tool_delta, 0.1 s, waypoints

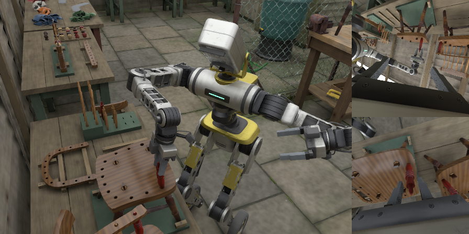R -37 721 702, -15 99 -7, 38 -1 -92, 38. L 370 615 714, -92 34 20, -21 0 -98, 110. Base. Camera 1089, 2 58 81, 100 -3 0

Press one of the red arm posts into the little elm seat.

R500500500500500500502 L500500501500500499500 B500500500
